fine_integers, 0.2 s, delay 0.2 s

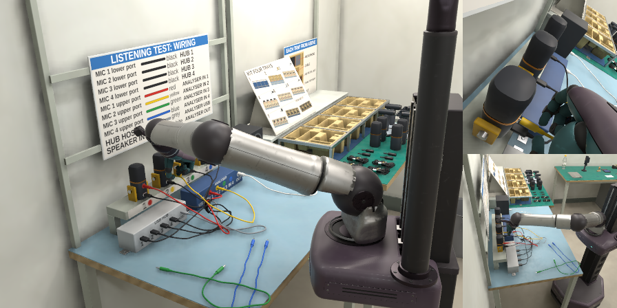R 630 -270 130, 16 -5 -99, -29 -96 0, 6, tips 17 32 107, 18 62 108, 6 43 73, -10 40 65, -22 40 57. Base. Camera 62 1009 729, 26 -90 -35, -96 -27 -4
62975,-26963,13009,30713,-4567,2619,571,1710,3194,10669,1808,6182,10808,634,4348,7332,-973,4043,6485,-2163,3983,5671,0,0,0

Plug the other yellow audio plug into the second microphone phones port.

62549,-26828,13027,30666,-4567,2677,381,1746,3452,10659,1809,5926,10804,630,4348,7315,-975,4003,6582,-2168,3977,5903,-4,2,0
